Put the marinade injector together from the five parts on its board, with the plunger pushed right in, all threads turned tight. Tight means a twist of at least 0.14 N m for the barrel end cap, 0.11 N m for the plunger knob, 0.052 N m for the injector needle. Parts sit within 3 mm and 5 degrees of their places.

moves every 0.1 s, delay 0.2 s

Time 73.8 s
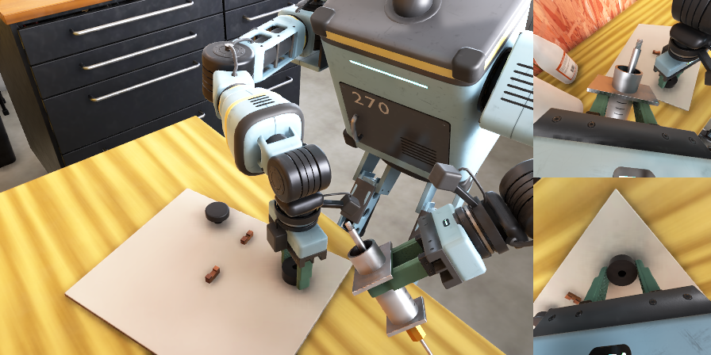C540 R511662381500600500541500409046e483604452 L533623346419559496522537590038e653591362

R500477499499496498500
R499466496496491495500 L499499501
R498457493492485493500 L498500501
R498449490488479490500 L498500501
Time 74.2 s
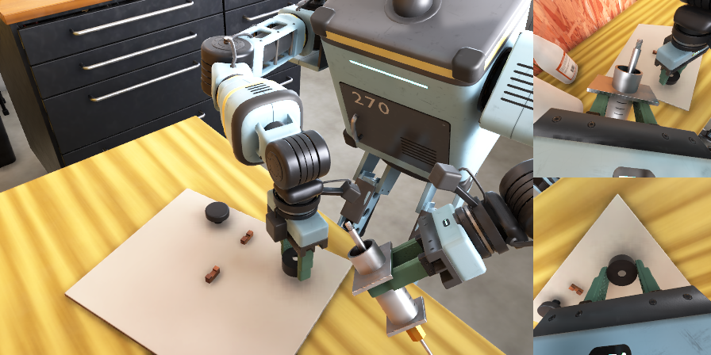C540 R511654380503600498545497411046e483601453 L533623346419559496522537590038e653591362

R499446487485474488500 L498499501
R501445484481472488500 L497499501
R502446482479472490500 L497500501e498505498
R505448481477473491500 L498500501e499503499
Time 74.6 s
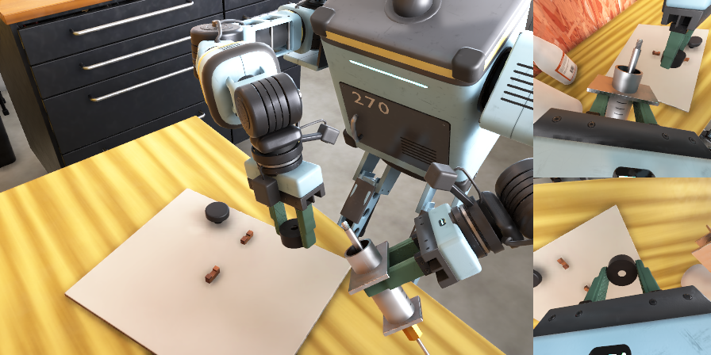C540 R511632375521596482570472434046e479595456 L532623346419559496522537590038e652590361

R508451480475474492500 L498500501
R509459481476477494500 L498499502
R510469482479482496500 L498498501
R511483484485488497500 L499499501
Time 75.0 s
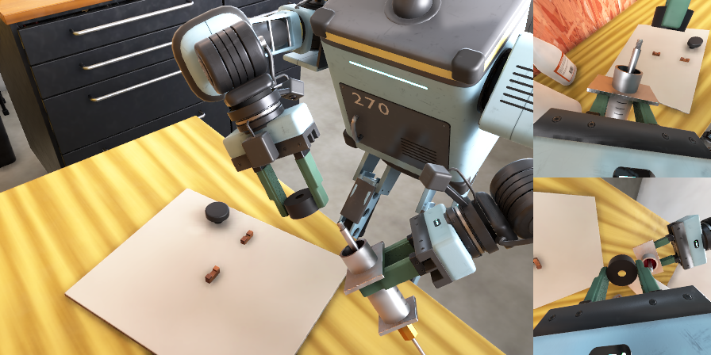C540 R513610366545582464582447480046e478593457 L530623347419559496522537590038e651591361

R511495488491493499500 L499499500500501501500
R509503492496497500500
R505504496498499500500
R502503498
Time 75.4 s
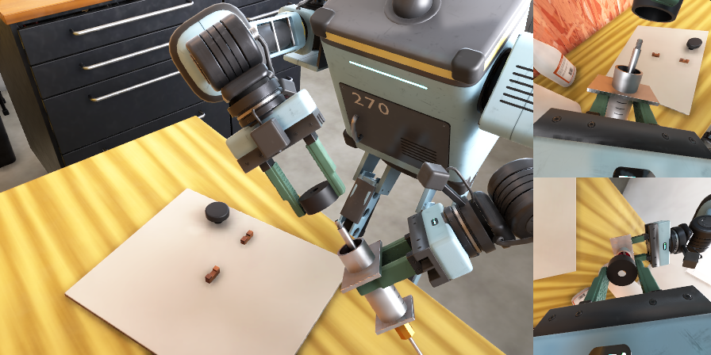C540 R518604360554573457582442505046e482593454 L530623347419558497522537590038e651591361

L500499501
hold
hold
R503502498
R505504496501500500500
